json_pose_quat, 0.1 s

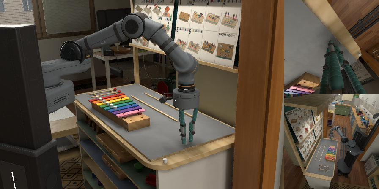R 241 -523 33, -1 0 -100, -57 -82 1, 24. Base. Camera -839 -883 586, 85 43 -31, 44 -90 -4
{"arm": {"position": [0.241, -0.523, 0.033], "rotation": [0.001, 0.955, -0.298, -0.006], "gripper": 0.024}, "base": [0.000, 0.000, 0.000]}

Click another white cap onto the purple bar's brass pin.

{"arm": {"position": [0.241, -0.523, 0.027]}}
